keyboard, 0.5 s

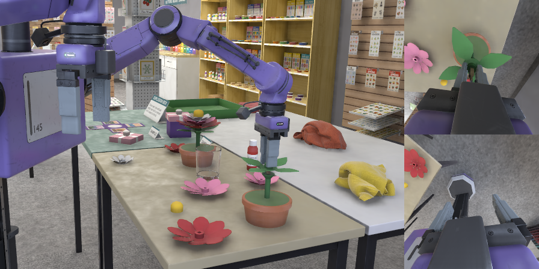R -186 145 719, 0 100 0, -22 0 -97, 94. L 181 321 1114, 0 100 0, 30 0 -95, 22. Base. Camera 486, 1 22 97, 100 -2 0

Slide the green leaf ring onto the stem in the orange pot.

L> f11 s1 x4
